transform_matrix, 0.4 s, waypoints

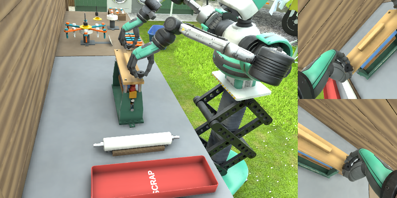R 557 -142 241, 0 -1 -100, 100 -6 0, 23, tips 16 29 124, 21 66 125, 4 68 126, -13 60 121, -28 63 110. L 556 153 244, 0 0 -100, -97 25 0, 25, tips 13 -28 124, 21 -68 125, 4 -67 125, -12 -64 122, -28 -66 109. Base. Camera 742 957 664, -23 -80 -55, -97 22 8
right matrix: 0.058 0.998 -0.003 0.557 0.998 -0.058 -0.006 -0.142 -0.006 -0.002 -1.000 0.241; gripper: 0.023; thumb: 0.016 0.029 0.124; index: 0.021 0.066 0.125; middle: 0.004 0.068 0.126; ring: -0.013 0.060 0.121; little: -0.028 0.063 0.110
left matrix: -0.251 -0.968 -0.003 0.556 -0.968 0.251 0.005 0.153 -0.004 0.004 -1.000 0.244; gripper: 0.025; thumb: 0.013 -0.028 0.124; index: 0.021 -0.068 0.125; middle: 0.004 -0.067 0.125; ring: -0.012 -0.064 0.122; little: -0.028 -0.066 0.109
base: 0.000 0.000 0.000

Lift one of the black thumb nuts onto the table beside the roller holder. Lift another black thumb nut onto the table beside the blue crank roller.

right matrix: -0.697 0.717 -0.001 0.555 0.717 0.697 0.001 -0.144 0.001 0.000 -1.000 0.243; gripper: 0.008; thumb: 0.014 0.039 0.121; index: 0.021 0.057 0.123; middle: 0.004 0.061 0.123
left matrix: 0.551 -0.835 0.008 0.559 -0.835 -0.551 0.001 0.151 0.004 -0.007 -1.000 0.244; gripper: 0.010; thumb: 0.017 -0.042 0.120; index: 0.021 -0.064 0.124; middle: 0.004 -0.062 0.123; little: -0.028 -0.065 0.109
